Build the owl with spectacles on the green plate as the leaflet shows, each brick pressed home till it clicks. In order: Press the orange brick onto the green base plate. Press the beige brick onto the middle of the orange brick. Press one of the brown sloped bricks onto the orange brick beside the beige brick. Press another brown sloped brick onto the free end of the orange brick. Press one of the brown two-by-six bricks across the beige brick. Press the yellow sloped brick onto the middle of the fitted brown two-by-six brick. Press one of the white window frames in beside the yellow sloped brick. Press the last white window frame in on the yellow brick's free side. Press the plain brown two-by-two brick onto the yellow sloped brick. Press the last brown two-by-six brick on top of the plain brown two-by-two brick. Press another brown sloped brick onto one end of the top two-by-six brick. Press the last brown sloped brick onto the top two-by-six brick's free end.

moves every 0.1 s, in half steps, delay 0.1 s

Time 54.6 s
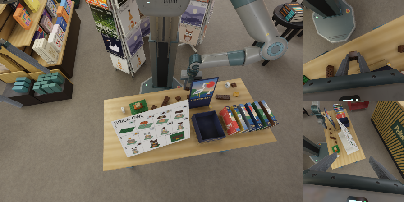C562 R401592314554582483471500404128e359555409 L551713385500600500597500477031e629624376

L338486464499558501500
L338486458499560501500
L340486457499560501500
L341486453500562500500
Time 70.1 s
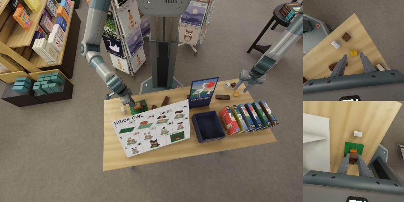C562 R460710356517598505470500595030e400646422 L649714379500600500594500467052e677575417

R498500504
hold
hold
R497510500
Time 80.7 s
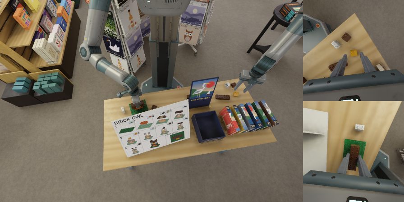C562 R467717358500600500470500595031e403643413 L649714379500600500594500467052e677575417

hold
hold
hold
hold
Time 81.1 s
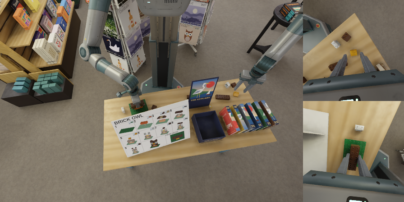C562 R467716358500600500470500595031e403643413 L649714379500600500594500467052e677575417

hold
R499504501
R499510501
R500510503
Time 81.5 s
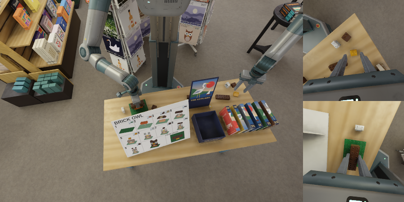C562 R467717358500600500470500595031e403643413 L649714379500600500594500467052e677575417

hold
hold
L499512501
L499526501500498500500
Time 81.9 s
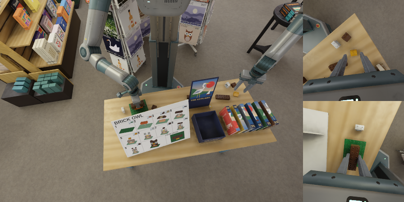C562 R467717358500600500470500595031e403643413 L649714379500600500594500467052e677575416

L499544501
L499554501e484538466
L499554501
L499546501
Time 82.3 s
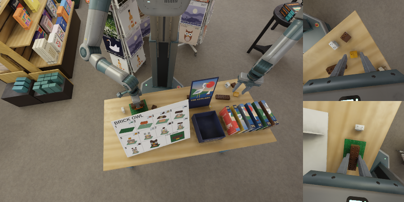C562 R467717358500600500470500595031e403643413 L649722379499600500595501467052e674580412

L499528501
hold
hold
hold
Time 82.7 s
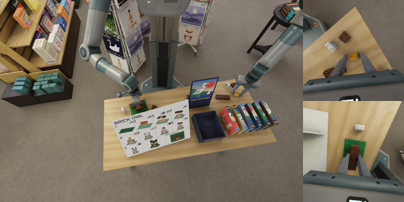C562 R467717358500600500470500595031e403643413 L649726379500600500595500468052e673583410

hold
R497504503500502500518 L499498501499500499460
L499498501499500499460
L499498501500500500460
R499498501500500500500 L499498501500500500490
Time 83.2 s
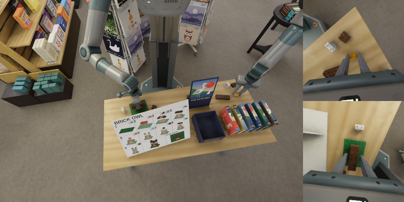C562 R467718358500600500471500596049e403644414 L649726379500600500595500467031e673583410

R500488503 L499498501500500500490
R500474503 L497498503500500500490
R487456501 L497488503
R465442501 L497470503
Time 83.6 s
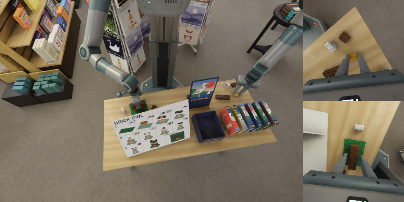C562 R467715358500600500470500596049e402643413 L649726379500600500595500467031e673583410

R431440503e439460506 L494442497
R398448506 L483412491
R374458507 L468386481
R363464507 L451366472
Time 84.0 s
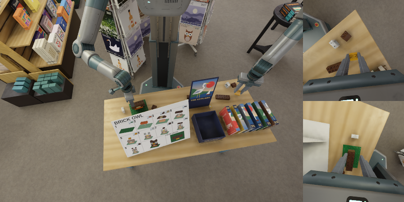C562 R453706358500600500470500596049e391636416 L647714378500600500595500467031e676575415

R358466505 L439358465
R360468507 L427358459
R375470506 L422362456
R398476506 L413366453500498500500
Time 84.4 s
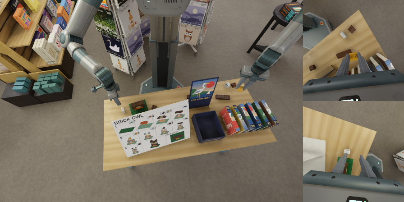C562 R429700359500600500470500596049e377626424 L635689370500600500595500468031e678567420

R429482504 L406370454500496500500
L396376453500494500500
L388386452500490500500
R496498501 L378396454501488501500
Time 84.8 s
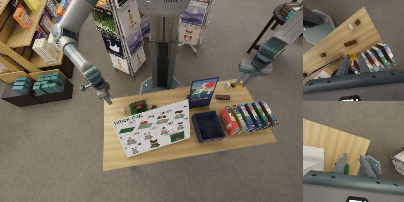C562 R422699359500600500470500596049e372621427 L621671363500600499596499470031e677567416

L368410455501484501500e463528395
L357426457500482500500e450530373
L348442460500478500500
L344458464500476500500
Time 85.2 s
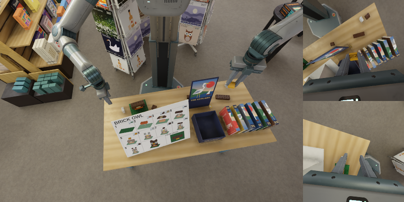C562 R422699359500600500470500596049e372621427 L596657355500600500598500482031e670572397

L339472465500474500500
L339486468500474500500
L338494467500474500500
L337498465499478501500
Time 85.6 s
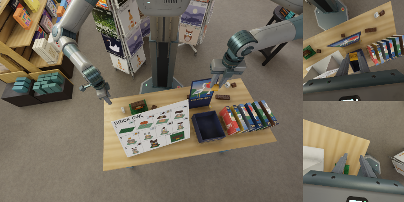C562 R422699359500600500470500596049e372621427 L573655349501600500600499495031e654580373

L337496463499482501500e358536378
L340494460499488501500e352526389
L341492458499492501500e349516401
L341492461
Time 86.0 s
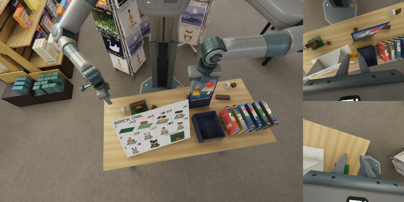C562 R422699359500600500470500596049e372621427 L547655342501600500600499503031e630585354

L339500471
L339510485499496501500
L340524501499492501500
L343538518499490501500
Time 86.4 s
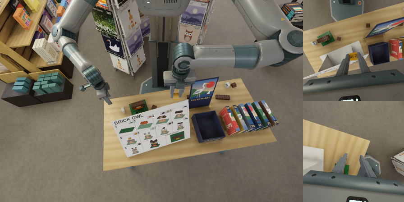C562 R422699359500600500470500596049e372621427 L520656338501600500600499506031e604588343

L348550532499486501500
L355560542499484501500
L360570548499482501500
L366580551500480503500
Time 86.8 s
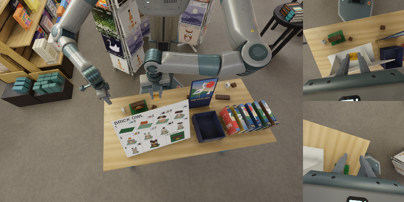C562 R422699359500600500470500596049e372621427 L496665344502600500599498514031e580596341

L374592551500480503500
L386602548500480503500
L401616545499484501500
L420626538497486503500
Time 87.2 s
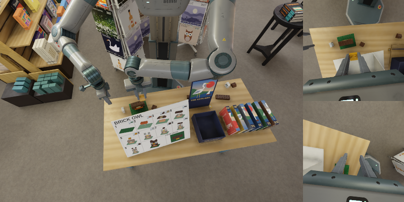C562 R422699359500600500470500596049e372621427 L476681351501600501597498525031e559607346

L443624530497490503500
L466608519
L486580511499496501500
L498552504
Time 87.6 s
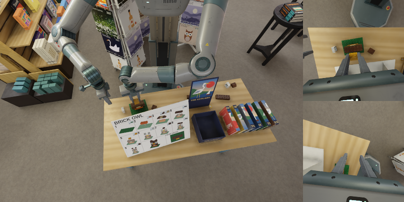C562 R422699359500600500470500596049e372621427 L468700355501600500596499529031e551616353

L501528501
hold
hold
hold
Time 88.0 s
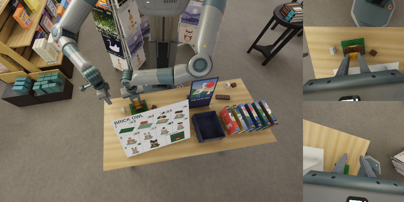C562 R422699359500600500470500596049e372621427 L467704355501600500595499530031e550618354

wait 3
R504498502 L507498502
R506498503
hold
L504498502
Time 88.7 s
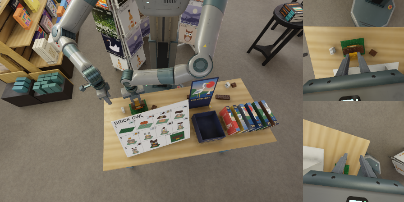C562 R422699359500600500470500596049e372622427 L468704355501600500595499530031e551618354

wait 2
L501500501
L501506501
L503514503
L503518503
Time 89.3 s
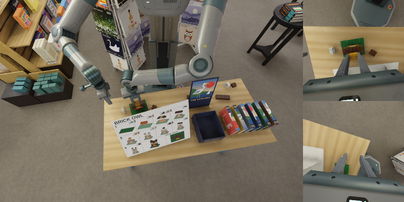C562 R422699359500600500470500596049e372622427 L468704355501600500595499530031e551619355

L504520502
L503518503
L501516501
L501512501
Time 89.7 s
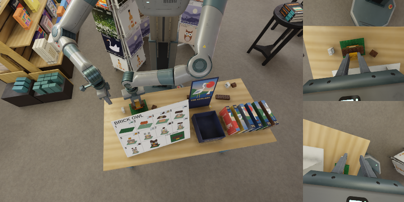C562 R422699359500600500470500596049e372622427 L468708355501600500595499530031e550620356

L501512501
L503514503
L503518503e500516511
L503516503
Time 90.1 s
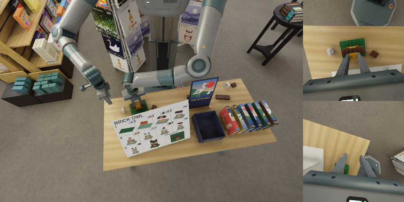C562 R422699359500600500470500596049e372622427 L468710355501600500595499530031e550621356

hold
L504506502
L504500502
hold
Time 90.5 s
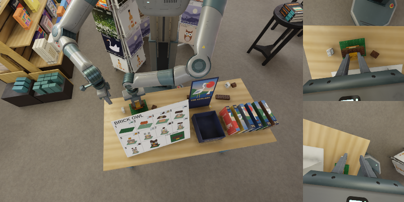C562 R422699359500600500470500596049e372622427 L468710355500600500595500530031e550622357

hold
hold
R503496503500500500487 L503498503500500500518
hold
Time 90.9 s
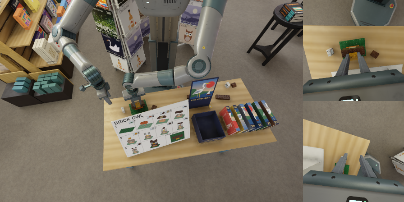C562 R422699359500600500470500596049e372622427 L468710355500600500595500530031e551622357

L501498501
R503498500
L501494501
L501480501
R501498501500498500500 L507462504
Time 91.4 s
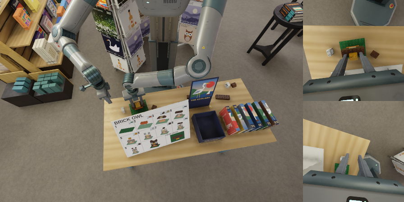C562 R422699359500600500470500596036e372622427 L468709355501600500595499530049e551622356

R507500499500488500500 L529440511
R513504496500476500500 L559428521
R523510492500456500500 L594426535
R533514488500438500500e511498468 L621432542501502501500
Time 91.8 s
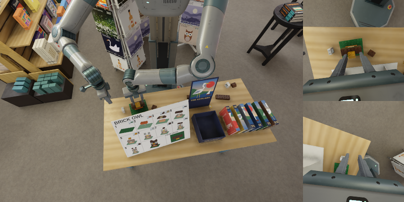C562 R423700359500600500463500593036e373622425 L473701357500600500595500530049e559618352

R537518484499420501500 L639440550
R540520484499408501500 L649450551503504500500
R541522482500402500500 L652458551506504500500
R543522481500400500500 L653466550507506499500
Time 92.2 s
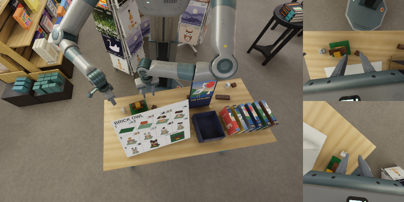C562 R429703356500600500427500568036e375622419 L495691365499600500596501528049e581615350

R540522481500400500500 L656474550508506500500
R543522481499398499500 L657482549508506500500
R539520485499400499500 L660488546508506500500
R537522487500404500500 L662492544508506500500
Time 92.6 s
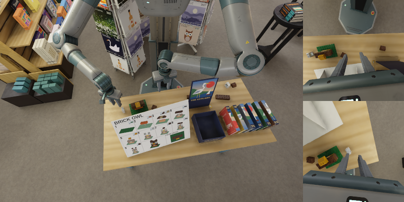C562 R436707352500600500401500510036e379622412 L523687373498600504597501525049e607611353

R529526489500420500500 L660494543508506500500
R520530492500440500500 L660496540508506500500
R513522496500464500500 L659496539506506500500
L659496539506506500500
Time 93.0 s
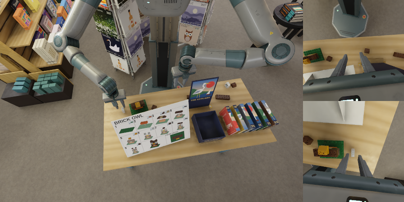C562 R440712351500600501404500472036e382622408 L549686379498600508598500521049e633604364

L659496539
L659498536
L659500533501502499500
L659504533
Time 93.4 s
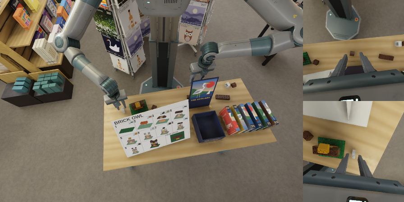C562 R441712351500600501405500470036e382622408 L572686384498599510598500520049e657593383

L659510533
L656518533499500499500
L655530532496498498500
L652540532493496498500
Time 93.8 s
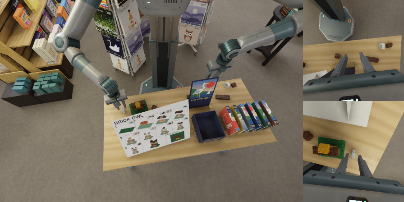C562 R441712351500600500405500470036e382622408 L597688389498599510598500519049e672580405

L648554530492494497500
L644566529490494496500
L634578527489494497500
L621584525489494497500
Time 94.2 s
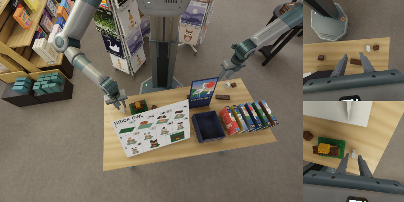C562 R441712351500600500405500470036e382622407 L621698394499600506598500522049e678572419

L594580520492494497500
L563568517494496497500
L534544509
hold
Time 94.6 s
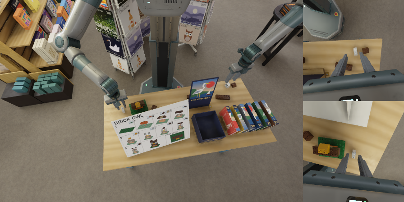C562 R441712351500600500405500470036e382622407 L637712397499600501597500525049e678573420

hold
L500500503499500499500
hold
hold
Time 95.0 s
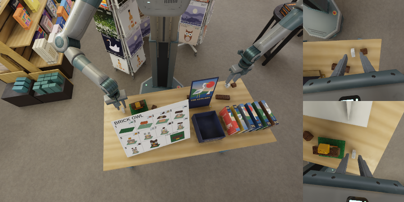C562 R441712351500600500405500470036e382622407 L638713397500600501597500525049e677574420

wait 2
R497500503
R494500503 L494498503
hold
L494498503
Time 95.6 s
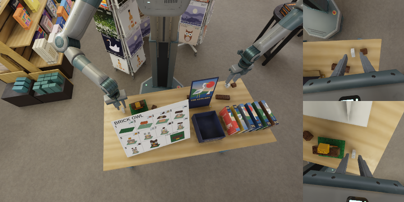C562 R440713351500600500405500470036e382622408 L637713397500600500597500525049e677574419

hold
hold
hold
R499512501
R499528501499498499500
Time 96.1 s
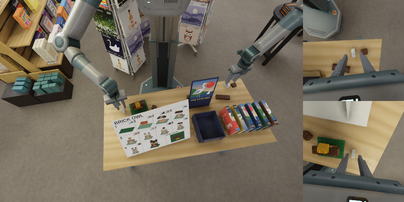C562 R440713351500600500405500470036e382622408 L637713397500600500597500525049e677574419

R500546503
R500554503
R499554501
R500548503
